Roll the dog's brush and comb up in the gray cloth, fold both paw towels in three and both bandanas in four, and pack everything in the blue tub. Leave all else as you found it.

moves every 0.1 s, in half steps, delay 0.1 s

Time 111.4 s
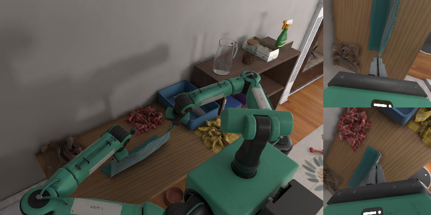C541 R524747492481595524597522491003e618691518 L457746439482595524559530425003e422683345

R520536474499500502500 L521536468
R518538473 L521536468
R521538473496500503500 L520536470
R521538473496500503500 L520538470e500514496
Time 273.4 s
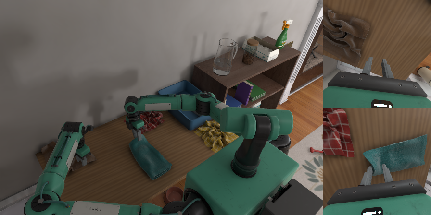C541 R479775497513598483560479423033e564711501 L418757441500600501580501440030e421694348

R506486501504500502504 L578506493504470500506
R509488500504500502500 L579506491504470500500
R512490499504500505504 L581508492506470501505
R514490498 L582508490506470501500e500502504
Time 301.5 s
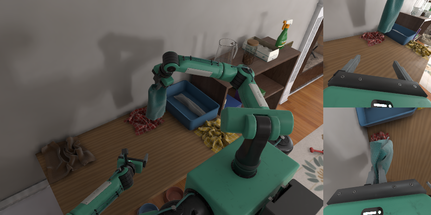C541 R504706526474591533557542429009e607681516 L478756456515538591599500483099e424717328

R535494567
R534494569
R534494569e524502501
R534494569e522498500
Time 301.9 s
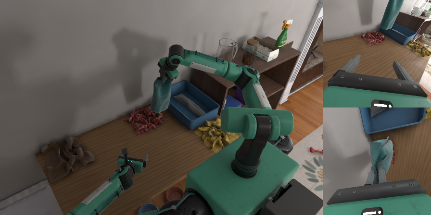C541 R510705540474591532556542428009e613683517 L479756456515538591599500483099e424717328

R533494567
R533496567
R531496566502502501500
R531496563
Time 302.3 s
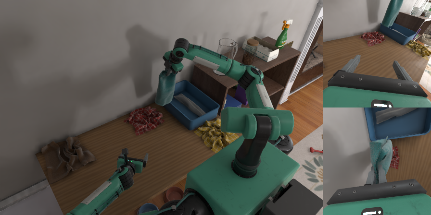C541 R517705555474591532556542428009e618683518 L479756456515538591599500483099e424717328

R528496559
R527496557
R526498554
R526502554501502503500
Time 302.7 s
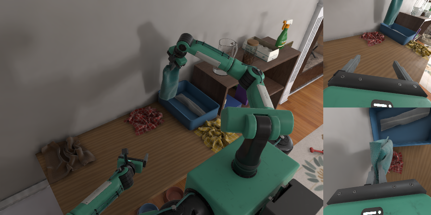C541 R522705568474591532555542428009e619683518 L479756456515538591599500483099e424717328

R526506554e495498502
R524510550502502501500
R521512542
R514516530502502501500
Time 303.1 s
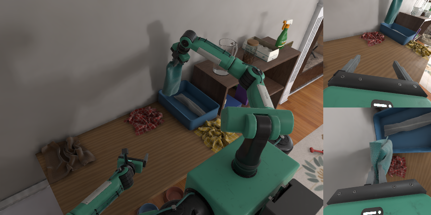C541 R528706580474591532554542427009e619683518 L479756456515538591599500483099e424717328

R506516519
R500522509
R499528502
R500536500
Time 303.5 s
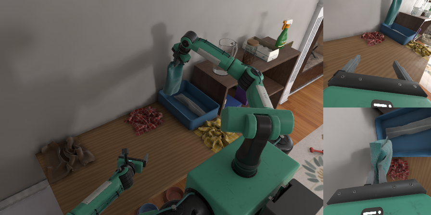C541 R529710585474591533554542427009e618686518 L479756456515538591599500483099e424717328

R500542500501502503500
R498548499
R498550499
R500540500
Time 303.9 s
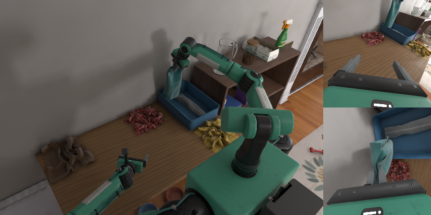C541 R529720585474591533553542427009e619690518 L479756456515538591599500483099e424717328

R501524498
R502508496
R502500496
R501498498
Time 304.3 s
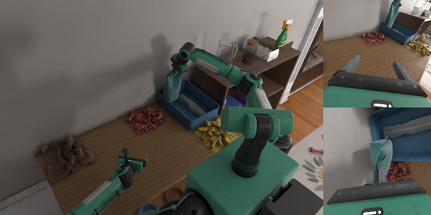C541 R528727586474591533553542427009e620693518 L479756456515538591599500483099e424717328

hold
hold
hold
hold
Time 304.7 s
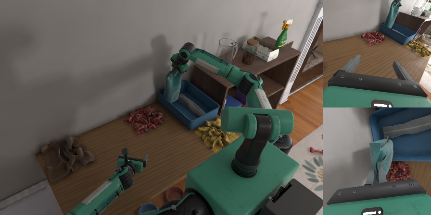C541 R528727586474591533553542427009e620693518 L479756456515538591599500483099e424717328

R500496496
hold
hold
hold
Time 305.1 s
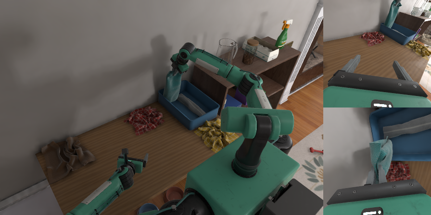C541 R528727585474591533553542427009e620693518 L479756456515538591599500483099e424717328

hold
hold
R501496498
hold
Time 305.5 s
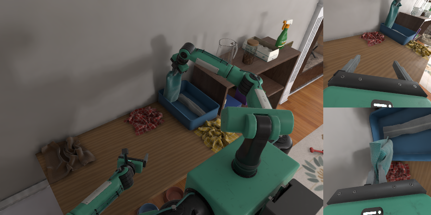C541 R528727585474591533553542427009e620693518 L479756456515538591599500483099e424717328

R498500504503496499500
R495506511504492497500
R492514516505488496500
R491520518507482495500
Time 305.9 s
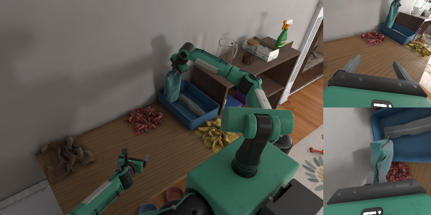C541 R528727587474591533556542429009e619693518 L479756456515538591599500483099e424717328

R495522513509480496500e483504502
R500524504509484496500
R508522493
R517526480504496502500
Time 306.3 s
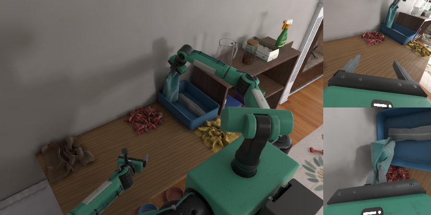C541 R526732590473590534566543438009e617695518 L479756456515538591599500483099e424717328

R524524472503500504500
R527526465
R527528465501502503500
R524530467501502503500
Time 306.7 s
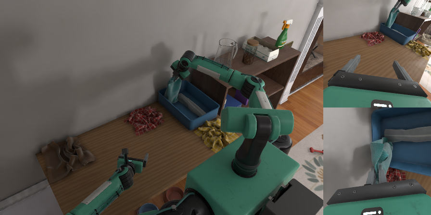C541 R531738585473589535565544439009e625698518 L479756456515538591599500483099e424717328

R524532467499504502500
R524534467497504501500
R525536465496504503500
R525538465496504503500e530512493
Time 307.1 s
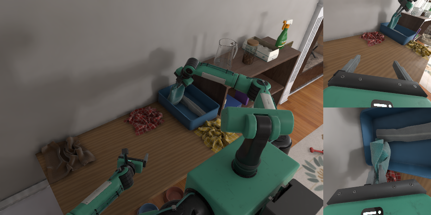C541 R536745578473589535563544436009e634702517 L479756456515538591599500483099e424717328

R524538467497504501500e525506495
R524540467497506501500e523512494
R524540467497506501500 L501500498
R524538467497506501500
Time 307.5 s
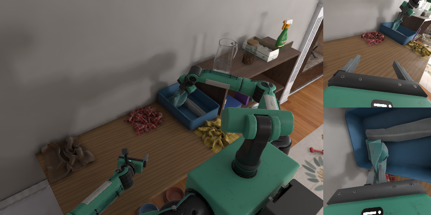C541 R541754571473590534560543433009e641704516 L479756456515538591599500483099e424717328

R524538467496504500500
R524536467494504499500
R524538467492504498500
R524538467491506495500
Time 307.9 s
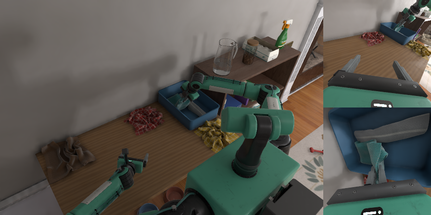C541 R546763565475591532558541430009e646707514 L479756456515538591599500483099e424717328

R525538465489504495500
R524538467489504495500
R521536468489504495500
R520536470490504493500
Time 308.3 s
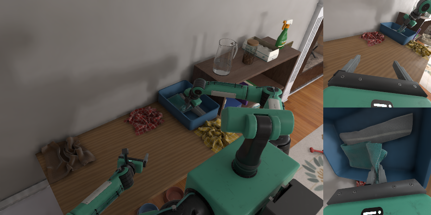C541 R550770559478594527558535426009e649709513 L479756456515538591599500483099e424717328

R518532473490504493500
R516530477488502492500
R513528480488502492500e489502503
R512526481488502492500
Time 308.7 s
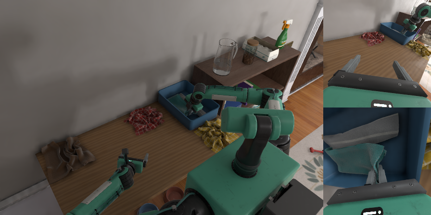C541 R554778553484597520557526422009e650711512 L479756456515538591599500483099e424717328

R510518485490500493500
R507512490492500494500
hold
R500500496
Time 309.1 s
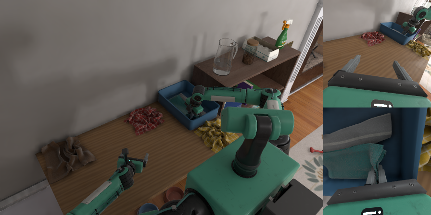C541 R556783550489598514558518421009e649711512 L479756457515538591599500483099e424717328

hold
hold
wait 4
R503498495
R505498494498500499500
